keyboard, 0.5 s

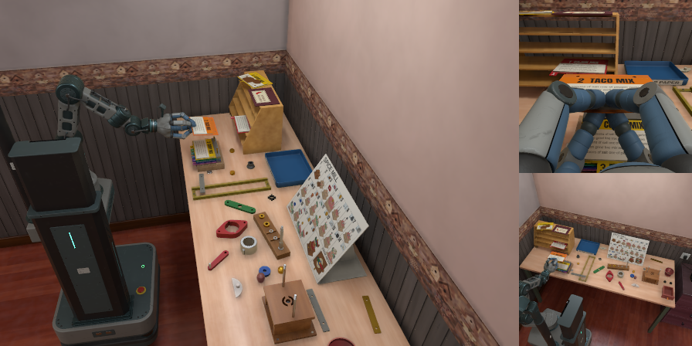R -298 1009 1661, 96 14 25, 8 70 -71, 6, tips 0 -13 156, 12 0 156, 0 13 156, -12 0 157. Base. Camera 1184, 1 61 79, 100 -1 0

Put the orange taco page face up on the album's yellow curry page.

> a36 r1 s35 e1 j1 x6 index 0 -1 1 ring 0 -1 0
